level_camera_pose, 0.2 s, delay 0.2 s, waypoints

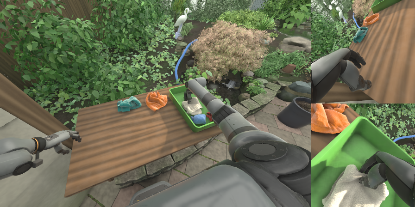R 278 649 623, 9 94 -32, -27 33 90, 7, tips 13 35 123, 24 58 124, 6 60 125, -13 55 121. L -443 557 212, 0 100 0, -35 0 -93, 50, tips 17 -13 123, 27 -80 125, 6 -80 125, -16 -80 121. Base. Camera 681, 0 73 68, 100 0 0
R569662406509594468473533590007t500500500i500500500m500500500r500500500 L389639303500600500465500407050t500500500i500500500m500500500r500500500 B500500500

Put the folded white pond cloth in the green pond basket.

R569662407508595471472530591013t504497500i500503500m500501499r499508500 L389639303500600501465501406050m500500499
